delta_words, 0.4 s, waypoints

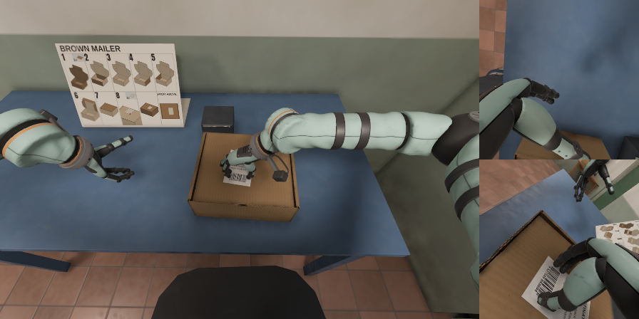R -1 462 283, 0 100 0, -98 0 18, 42, tips 13 12 104, 18 67 106, 3 67 105. L -283 405 302, 48 50 72, 28 -87 42, 81, tips 12 10 103, 18 -89 104, 3 -90 105. Base. Head -2 49. Camera 593, 0 81 59, 100 0 0

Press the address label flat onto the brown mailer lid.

R down 3 tipaway 0 close 1t500500500i500500500m500500500 Lt500500500i500500500m500500500 B500500500 E500499
